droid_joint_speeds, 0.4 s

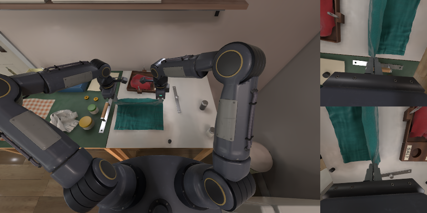R joints -21 49 8 87 -29 57 -44, 486 -2 112, 1 0 -100, 100 0 1, 2. L joints 37 42 48 97 -56 67 -57, 485 258 112, 0 -1 -100, -100 -1 0, 2. Torso joints 496. Base. Head 0 57. Camera 43 1 716, 54 0 -84, 0 -100 0

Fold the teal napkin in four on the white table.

[-0.17, -0.10, -0.10, 0.71, -0.13, -0.54, 0.41, 1.00, 0.29, -0.17, -0.04, 0.73, -0.22, -0.46, 0.31, 1.00, 0.001, 0.000, 0.000, 0.000, 0.00, 0.00]
